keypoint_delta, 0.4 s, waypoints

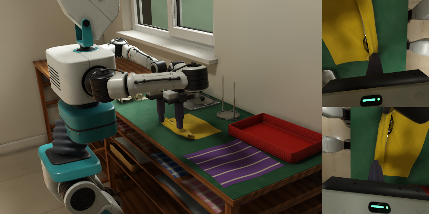R 49 652 1481, 0 100 -1, 87 0 49, 0. L -33 686 1646, 0 100 0, -88 0 -48, 0. Base. Camera 702, -2 35 94, 100 5 0

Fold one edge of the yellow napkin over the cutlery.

R502512521501500501501500501 L500500500 B500500500
